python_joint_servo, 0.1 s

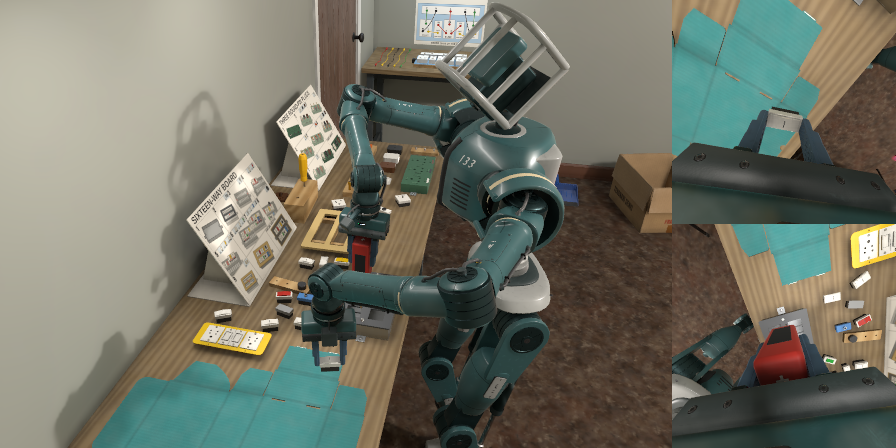R joints 107 2 -102 99 -78 73 25, 358 88 243, 5 6 -100, 94 -35 3, 42. L joints 96 59 -113 102 -90 72 -48, 447 309 140, 0 0 -100, -100 0 0, 44. Torso joints 475. Base. Camera 467 1213 1047, -4 -85 -53, -100 5 -2
right.servo_j([1.864, 0.030, -1.779, 1.732, -1.363, 1.278, 0.438])
right.gripper.move(0.042)
left.servo_j([1.683, 1.037, -1.977, 1.787, -1.578, 1.256, -0.831])
left.gripper.move(0.044)
torso.move(0.475)
base.move(0.000, 0.000, 0.000)

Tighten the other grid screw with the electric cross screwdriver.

right.servo_j([1.863, 0.054, -1.779, 1.752, -1.382, 1.244, 0.442])
right.gripper.move(0.027)
left.servo_j([1.684, 1.037, -1.977, 1.787, -1.578, 1.257, -0.831])
left.gripper.move(0.030)
